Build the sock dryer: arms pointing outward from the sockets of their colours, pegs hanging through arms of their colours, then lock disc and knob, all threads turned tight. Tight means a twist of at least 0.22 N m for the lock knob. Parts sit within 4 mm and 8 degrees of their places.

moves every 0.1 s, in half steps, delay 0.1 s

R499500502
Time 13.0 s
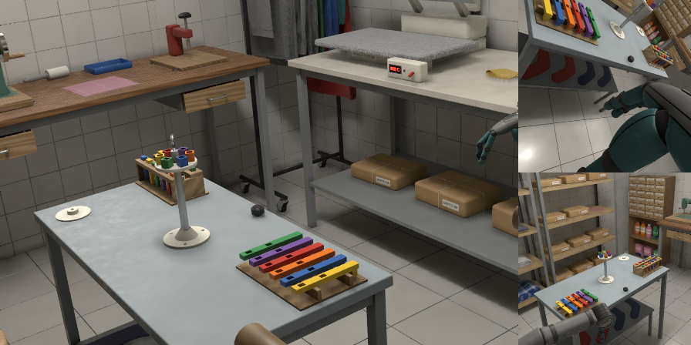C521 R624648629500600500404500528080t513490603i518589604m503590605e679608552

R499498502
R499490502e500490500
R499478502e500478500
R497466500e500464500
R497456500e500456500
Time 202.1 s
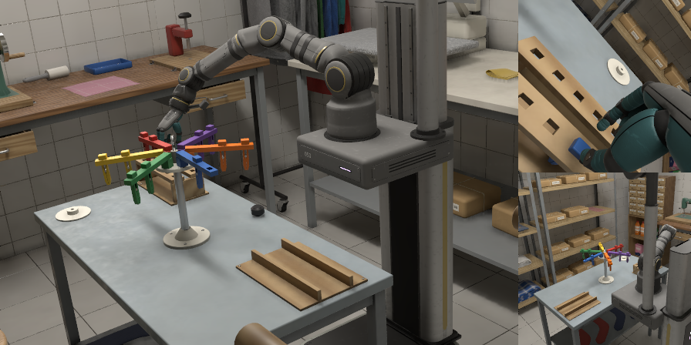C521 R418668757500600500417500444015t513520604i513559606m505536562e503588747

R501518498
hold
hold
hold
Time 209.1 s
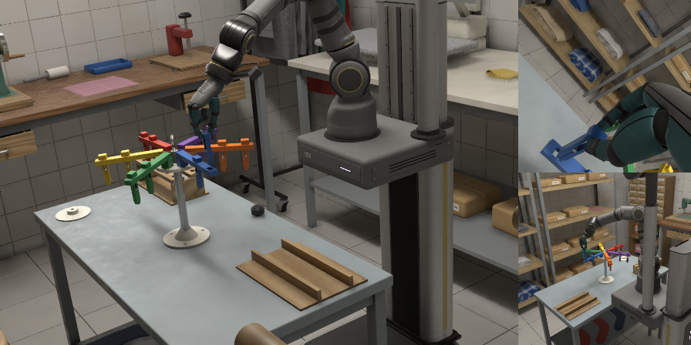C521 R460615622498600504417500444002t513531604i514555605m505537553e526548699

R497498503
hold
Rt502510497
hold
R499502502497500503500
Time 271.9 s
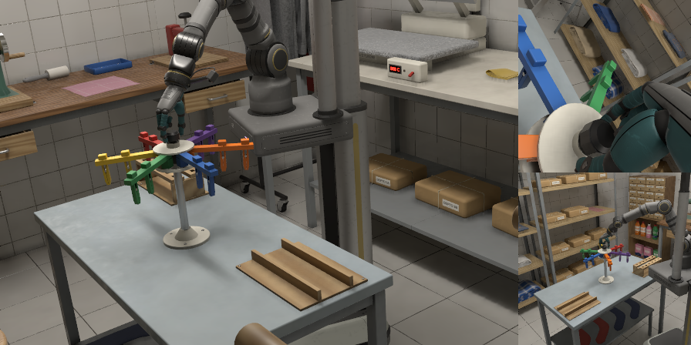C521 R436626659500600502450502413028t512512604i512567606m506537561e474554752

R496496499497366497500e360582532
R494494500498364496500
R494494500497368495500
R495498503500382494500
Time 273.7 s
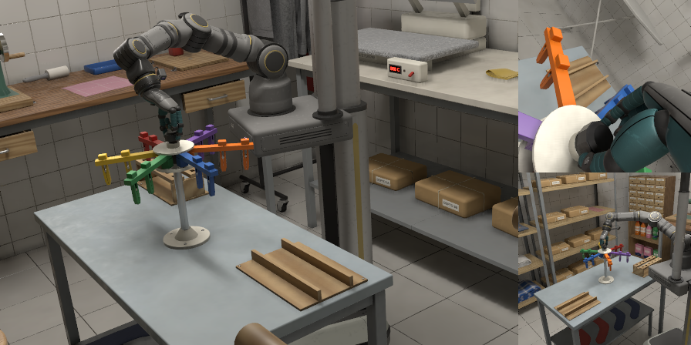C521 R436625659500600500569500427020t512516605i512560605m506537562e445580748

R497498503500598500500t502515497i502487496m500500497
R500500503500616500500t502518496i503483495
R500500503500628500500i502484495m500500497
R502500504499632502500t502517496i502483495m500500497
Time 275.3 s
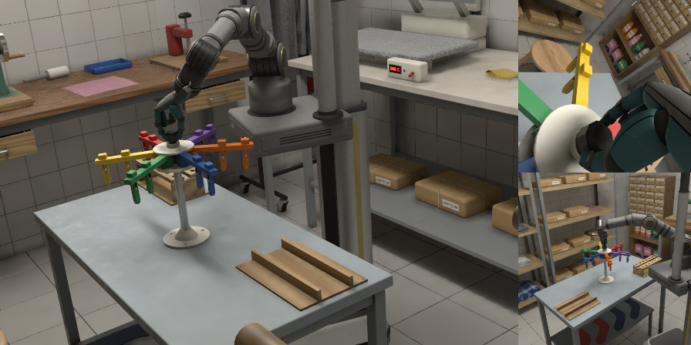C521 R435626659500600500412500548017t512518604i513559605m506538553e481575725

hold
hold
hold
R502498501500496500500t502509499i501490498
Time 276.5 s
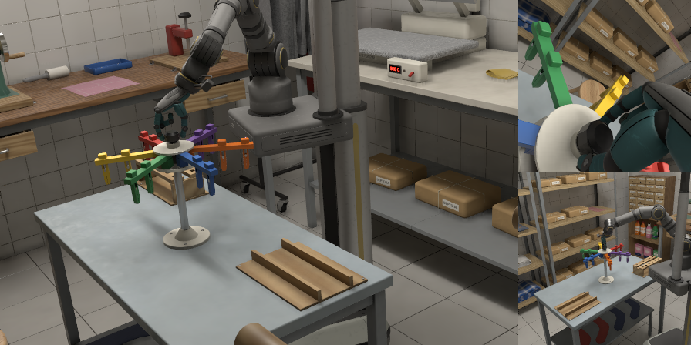C521 R436625659500600500403500476025t512513604i513565606m506537554e481559739

R500500503501368498500t500499500m500500505
R497500503500372500500i499500500m500500504
R496500502498374499500m500499504
R494500500498372499500
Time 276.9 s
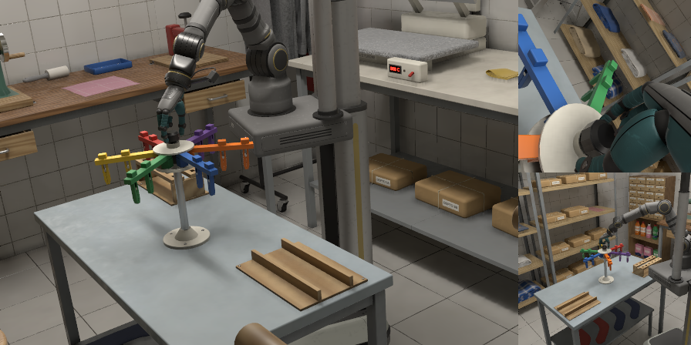C521 R436626659499600502450501414028t512512604i513567606m506537560e474554751

R494496500498368496500e360576532
R494492500498364496500
R493492502497364495500
R493496502498376496500
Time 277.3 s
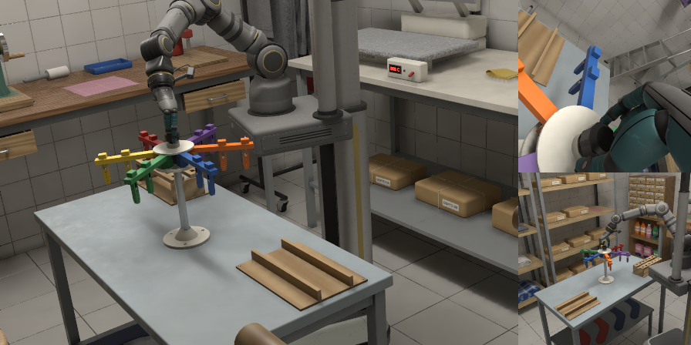C521 R436625659498600501527502404027t512512604i512566606m506536562e453564757

R496500502498396496500
R500502503500428497500
R500500503501462498500
hold
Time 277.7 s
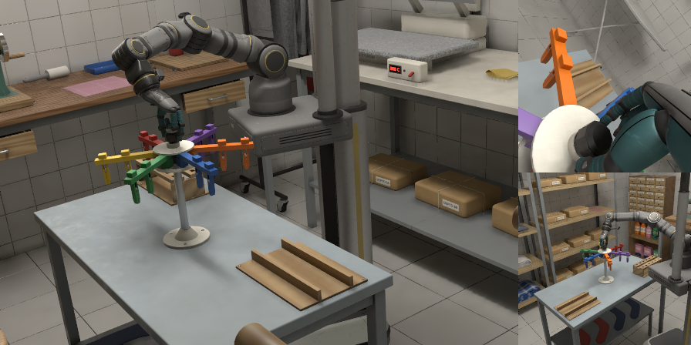C521 R435625659500600500576500435027t512512604i512566606m506536562e445581746

R499498504500498500500
hold
hold
Rt500501500i500499500
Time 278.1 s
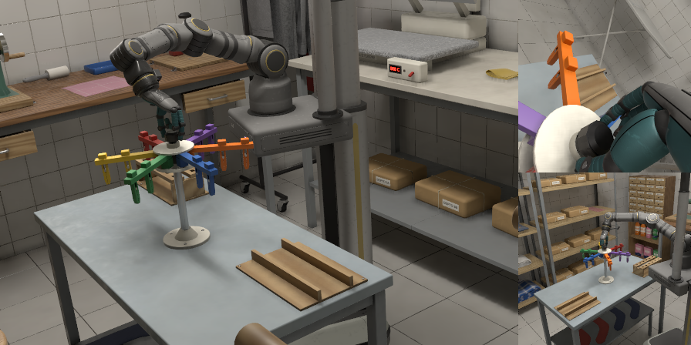C521 R435625659500600500578500437027t512512604i512566606m506536562e446583744

R499500502500502500500t500505500i500495500
R499500502500504500500i500494500
R499498502500506500500t500505500i500494500
R499498502500508500500t500504500i500493500
R500498503500514500500t500504500i500498500
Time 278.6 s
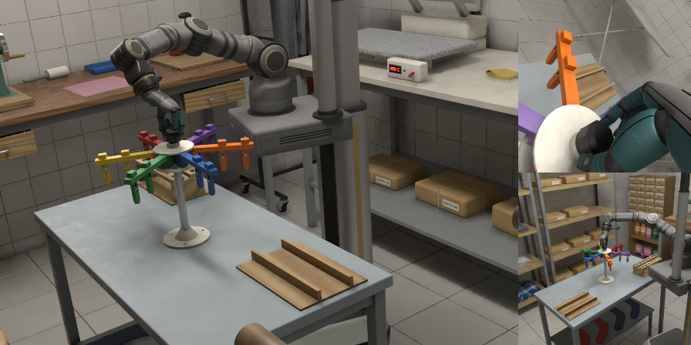C521 R435626659500600500577500436020t513516604i512561606m506536562e446582745

R500498503500524500500i501493498
R499498502500548500500t502515497i503483495m500500498
R499498502500572500500t503525492i504474490m500500497
R497498503500602500500t505529490i504473489
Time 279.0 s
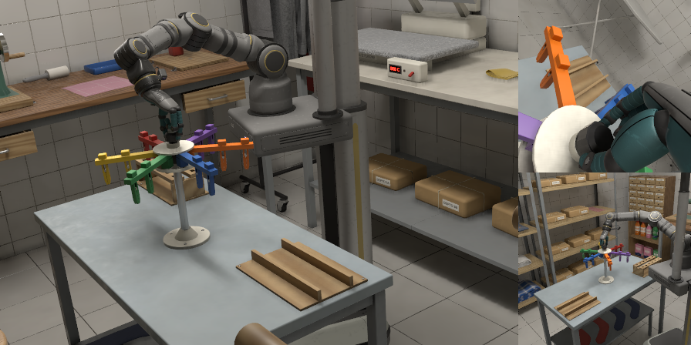C521 R436625659500600500567500426018t511517605i513559605m506536562e445579749

R499498504500620500500i503473489m500500497
R499500504500632500500m500500497
R499500504499636502500
R502500504499636502500i503472489m500500497
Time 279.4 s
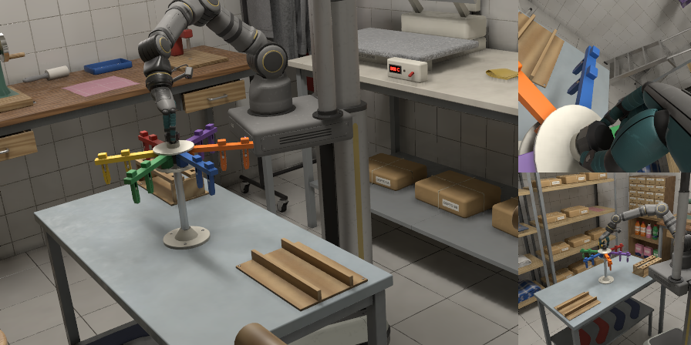C521 R435626659500600501506501400016t512519604i514559605m506536558e455562757

R502498504499634502500
R500496503499634502500
R500496503500636503500t508525491m500500498
R499496502500638503500
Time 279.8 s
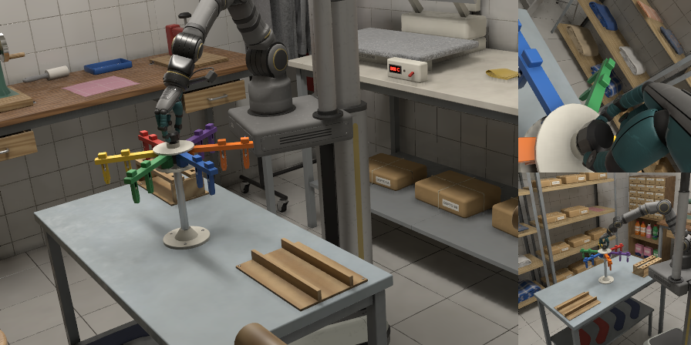C521 R435626659501600500432501427015t509520604i518559606m506536555e476553750

R500496500500640503500
R500496500500638503500t508526491i499471488m500501499
R502496501503632503500t509528490
R502496501502616501500
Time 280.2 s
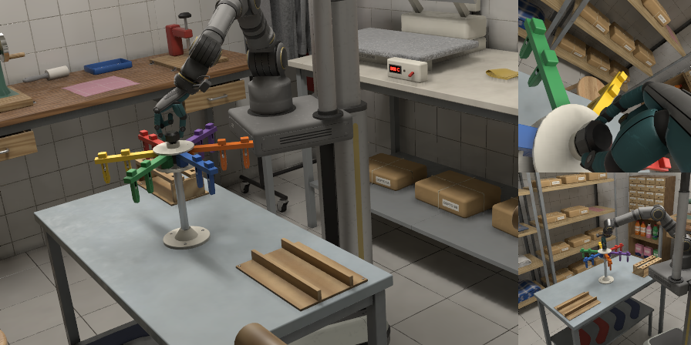C521 R435626659501600499400501501016t511518604i517558605m506537554e482562736

R503496500502594501500i502473489m500501499
R503496500500560500500
hold
R503496503501510498500
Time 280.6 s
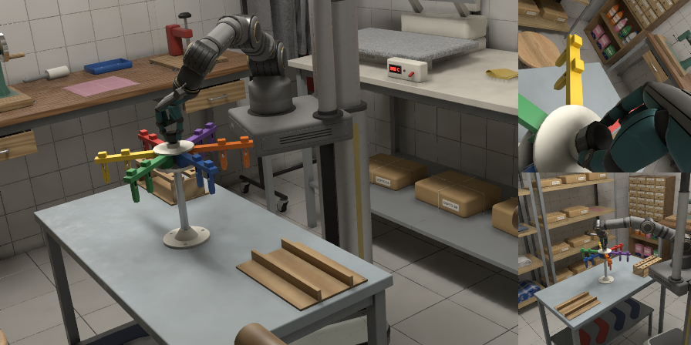C521 R435626659500600499419500558017t514518604i512558605m506538553e480581722

hold
hold
hold
R502498501500496500500t503523494i504478493
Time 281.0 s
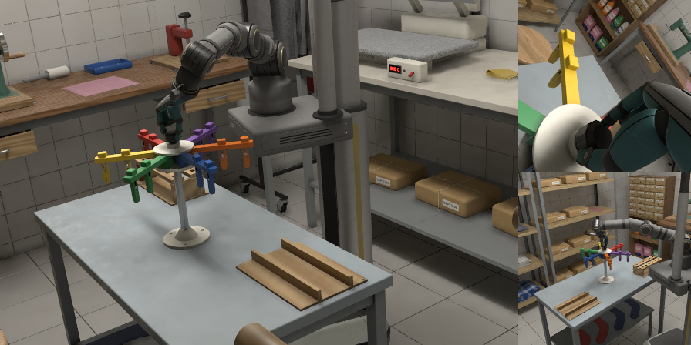C521 R435626659500600500421500562017t516518604i512558605m506538552e479584721

R502498501500488500500t501509498i501491498
R500498500500464500500t500499500i500501500
R500498500500436500500e510410552
R500498500500406500500t499498500i500501500
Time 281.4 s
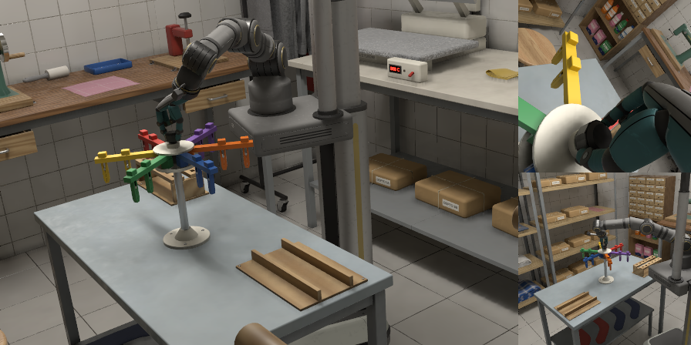C521 R435626659500600500417500556019t516517604i512559605m506538552e480579722

R502498501500386500500t499498500i500502500
R503498503501376498500t499495500i500505500m500500501
R502500504501372498500t498493500i501507500m500499504
R502502504500370500500t498496500i501505500m500498506
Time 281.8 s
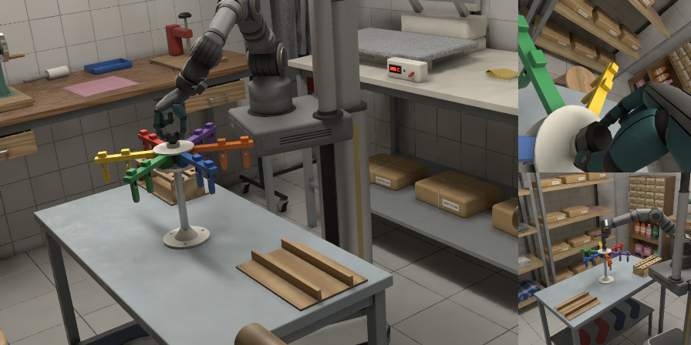C521 R435625659500600500400500497023t516514604i512563606m506538553e481561737

R500502503498370499500t498499500i501502500m500498506
R502502501498372499500m500500505
R497500500500372497500t499501500m500500504
R497500500498372499500t499501500
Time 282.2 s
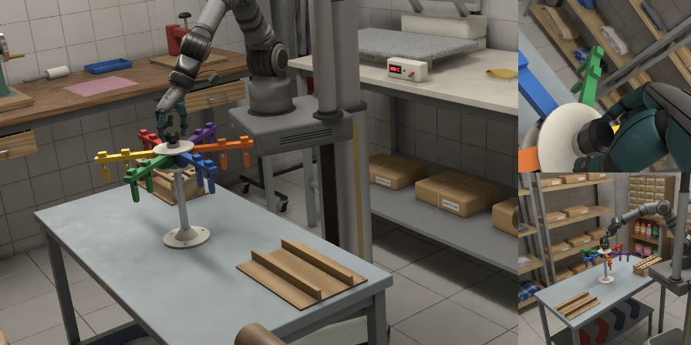C521 R436626659500600501432501427028t514511604i513567606m506536559e476554750

R494498500498372499500
R496496499497374497500
R496494499498380496500
R496496502498394496500
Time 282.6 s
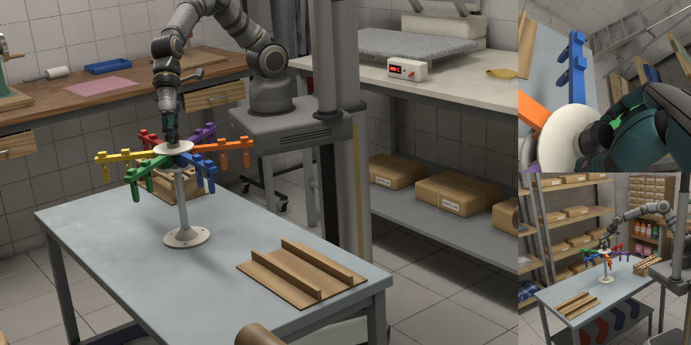C521 R436626659498600501502501400027t513512604i513567606m506536562e458560757

R497498503498414496500
R499500504498446496500
hold
R499500502
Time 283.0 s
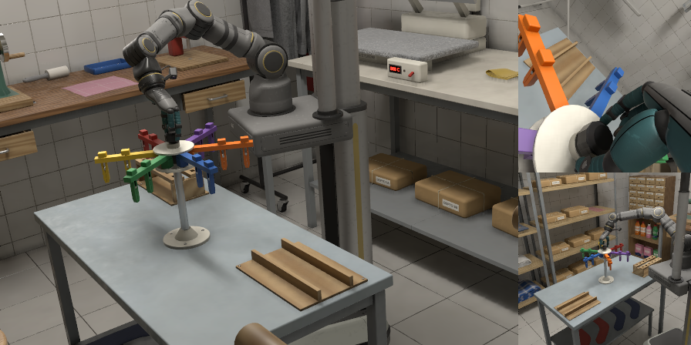C521 R435626659499600500554500416027t513512604i513567606m506536562e447574753

hold
hold
R500500503500502500500t500503500i500497500
R500498503500504500500t500505500i500495500
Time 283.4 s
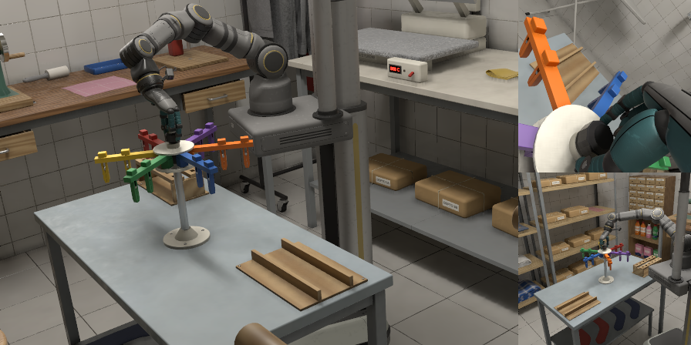C521 R435626659500600500557500418027t513512604i513567606m506536562e446575752

R500498503500506500500i500495500
R499498502500508500500t500505500i500495500
R499498502500514500500t500504500i500494500
R499498502500524500500t500499500i500498500e504484517
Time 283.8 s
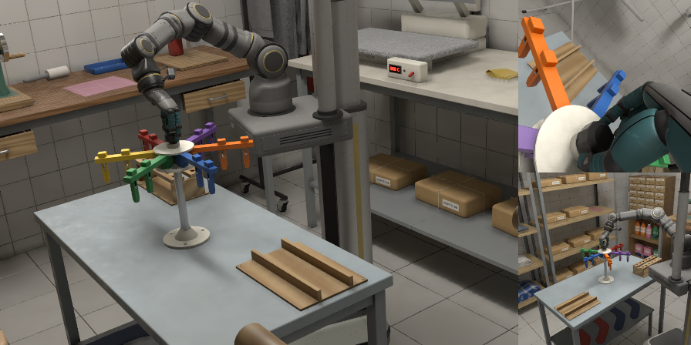C521 R436626659500600500554500416021t513516605i513563606m506536562e446574753

R499498502500544500500t500510498i501489497
R499500502500564500500t502521494i503479493m500500498
R500498503500586500500t502521494m500500497
R499500504502602501500t502512498i500489498
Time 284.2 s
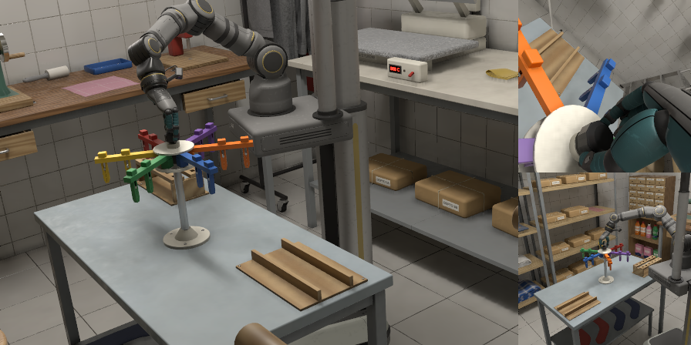C521 R436626659500600500534500406017t512518604i513559605m506536561e449569756

R499500504502612501500t504512497i500488497m500500497
R499498504499610502500t505515497i501485496m500500497
R497496503497596500500t505518495i502481494
R497496503497578500500t505520494i503478493m500500497
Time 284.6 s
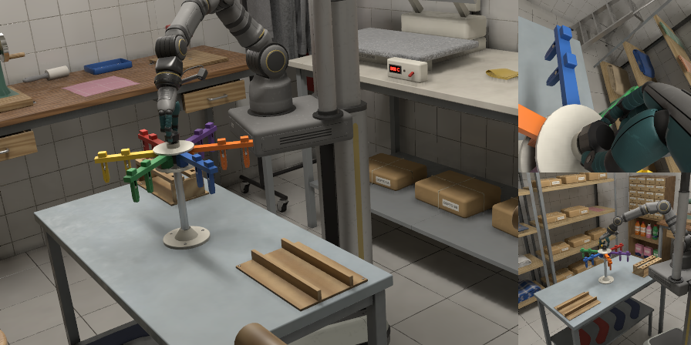C521 R436626659500600501471501404016t511519604i513560605m506536558e466556755

R497496503500548500500t505522493i503476492
R500496503502524501500t504525491i503474490m500500498
Rt505525492m500501498
hold
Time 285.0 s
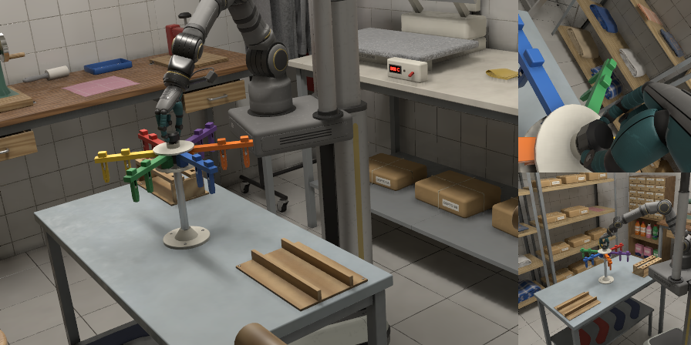C521 R435626659501600500440500420016t512520604i514560605m506536555e475553751

hold
R499496504500512500500
R499496504500524500500
R499496504500534500500
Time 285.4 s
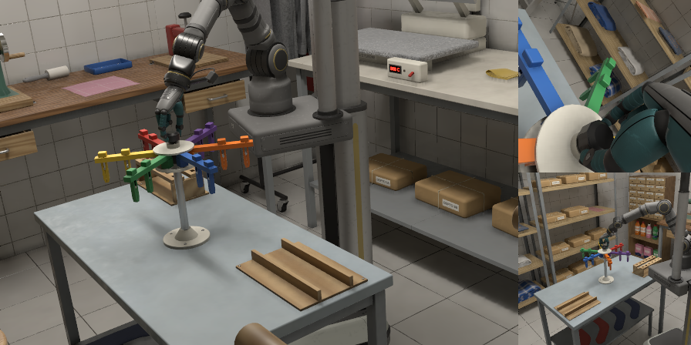C521 R435626659500600500438500421016t513520604i512560605m506537553e475553751

R500496503500536500500
R500496503500536500500
R500496503502536501500
R500496503502536501500
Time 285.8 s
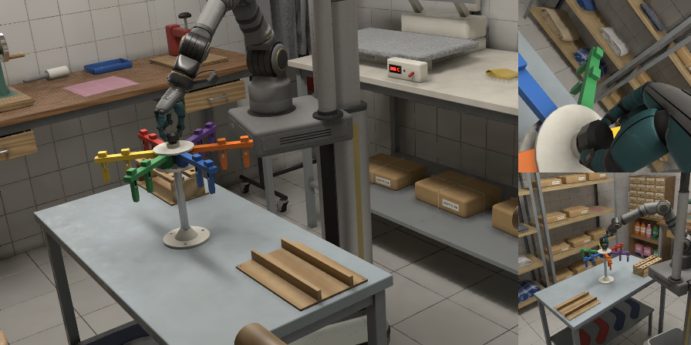C521 R435626659501600500423500436016t513520604i513560605m506537553e478554748

R500496503502538501500
R499496504500538500500
R499496504500538500500
R499496504500536500500
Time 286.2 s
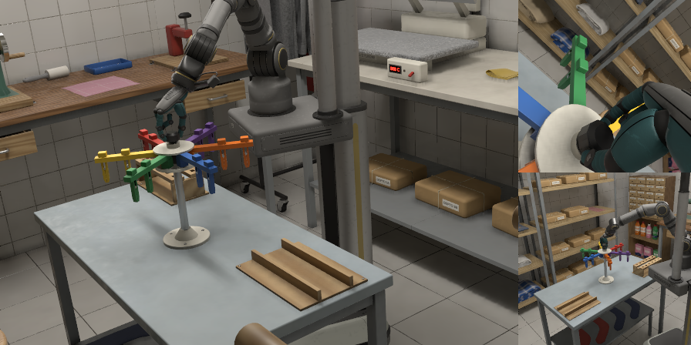C521 R436626659500600500411500454016t512520604i513560605m506537553e480555745

R499496504500536500500
R499496504502536501500
R499496504502536501500
R499496504502530501500
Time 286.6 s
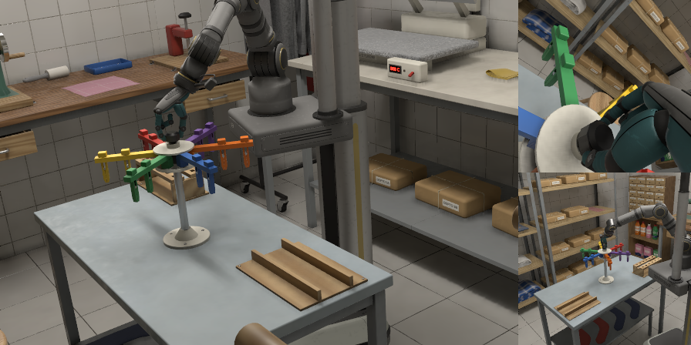C521 R435626659500600500403500476016t510520604i514559605m506537553e482558740

R499496504500522500500
R500496506500516500500t509525491m500501499
R500496506500514500500
R500496506500514500500
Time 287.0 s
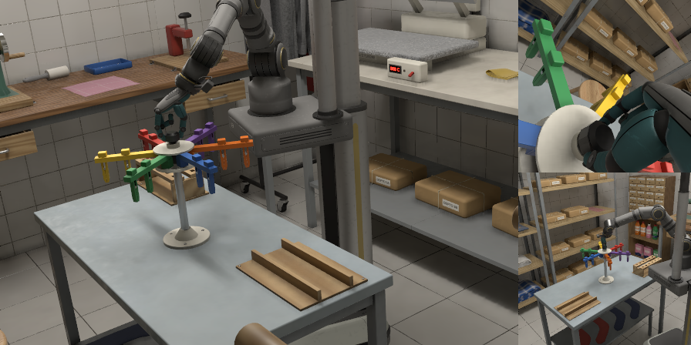C521 R435626658500600500401500488016t509520604i514559605m506537553e482560738

R499496504500514500500
R499496504500514500500
R499496504501512498500t510525491
R500496506501512498500
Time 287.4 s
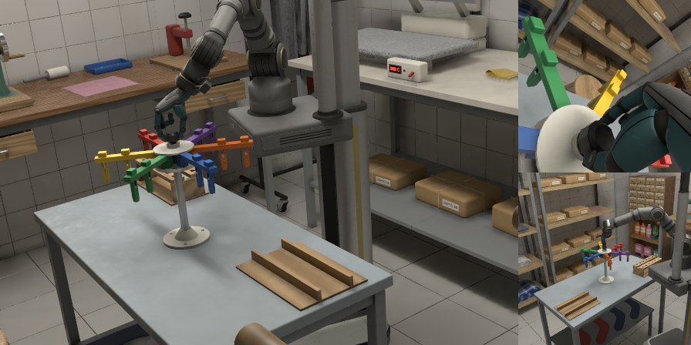C521 R435626658500600499400500495016t509520604i514559605m506538552e482561737

R500496506501512498500t511525491i502475491
R500496506502514501500
R500496503502514501500
R500496503500514500500
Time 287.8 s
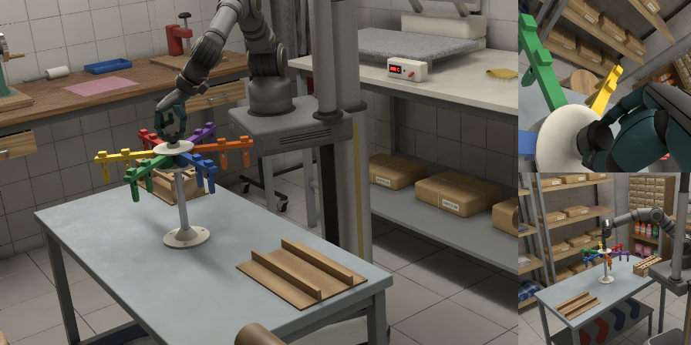C521 R435626659500600500400500502016t510520604i513559605m506538552e482562736

R500498503498498499500t511526491
hold
R500498503500492500500
hold
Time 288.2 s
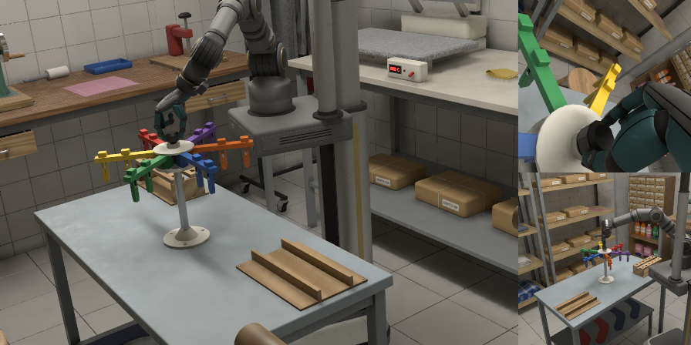C521 R435626659500600499400500503016t511519604i512559605m506538552e482562735

hold
R500496503t507516496i502485496
Rt501503500i500497500
R500494503t500499500i500501500
R500490503t500499500i500501500
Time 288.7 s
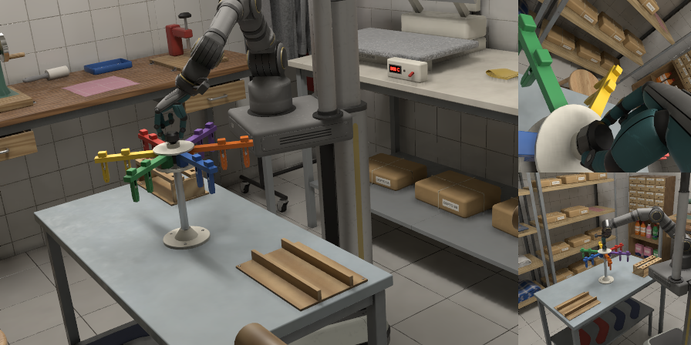C521 R435626659500600499400500501017t511519604i513560605m506538552e482562736

R500474503t501498500i500501500
R500452503t500498500i500501500
R503424503t501492500i500507500m500499503
R510404506500496500500t501488500i500513500m500499505
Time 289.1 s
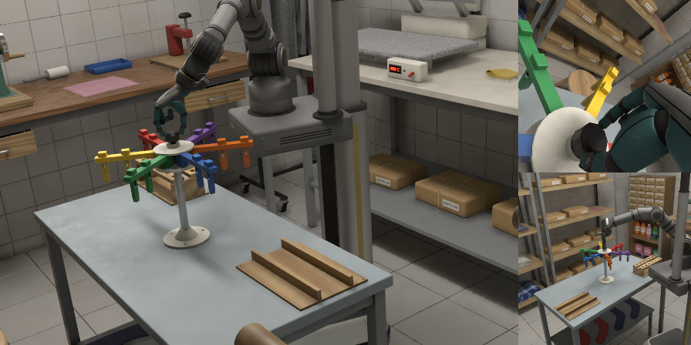C521 R436622659500600499400500502021t511517604i512562605m506538552e483561736

R533398513500484500500t501487500i500513500
R559404520500472500500t501492500i500508500m500500505
R581422526501464498500m500500505
R588440530503462500500
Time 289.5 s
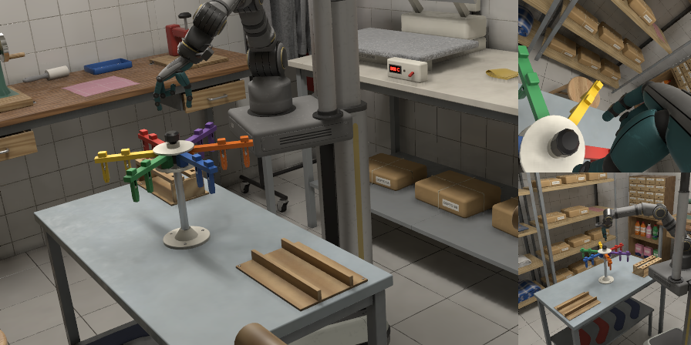C521 R441605660500600499400500494039t512504604i512575605m506537558e485556742

R580458527503464500500m500500503
R561470522500472500500
R535482515501484498500
hold
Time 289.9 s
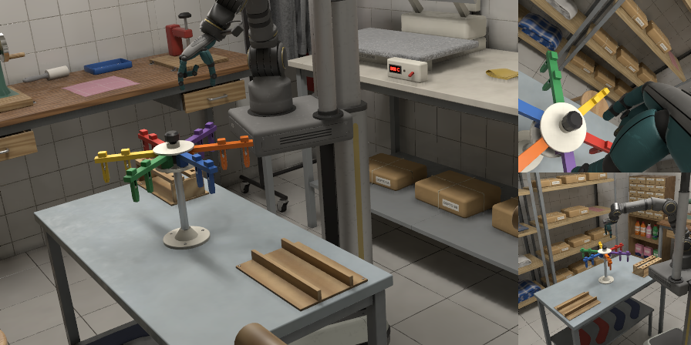C521 R455597665499600500404499473041t513503604i512576605m506537562e490550753

R503498503501498498500
hold
hold
hold
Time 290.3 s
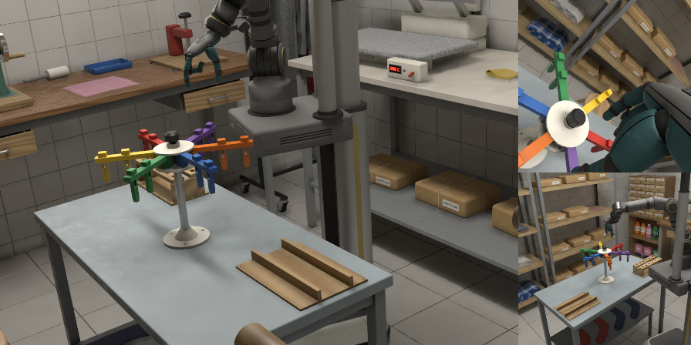C521 R457596665500600500405500470041t513503604i512576605m506537562e490549754

hold
R496500502
R495500503
hold
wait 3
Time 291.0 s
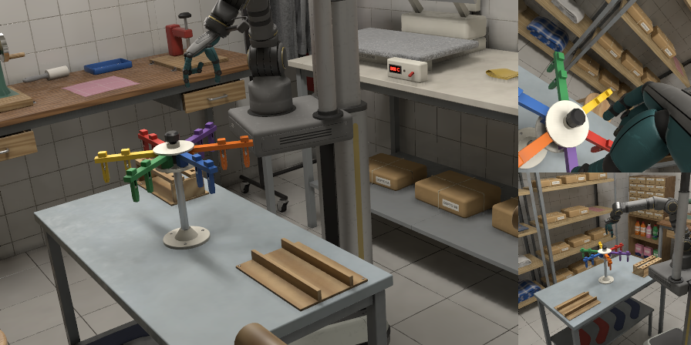C521 R457596666500600500405500470041t513503604i512576605m506537562e490549754

hold
hold
hold
hold
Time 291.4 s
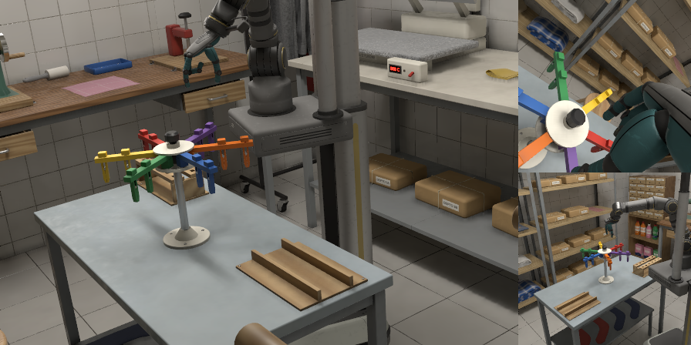C521 R457596666500600500405500470041t513503604i512576605m506537562e490549754

hold
hold
hold
hold
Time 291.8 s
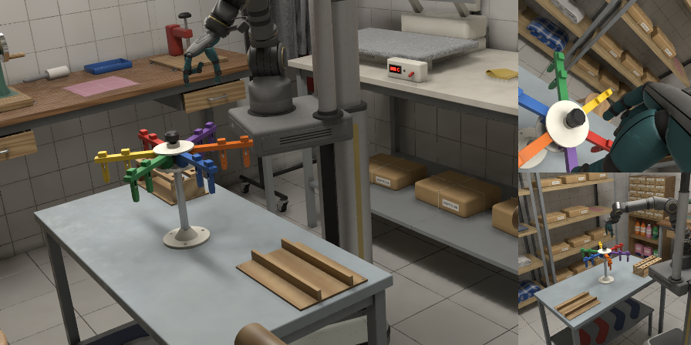C521 R457596666500600500405500470041t513503604i512576605m506537562e490549754

done
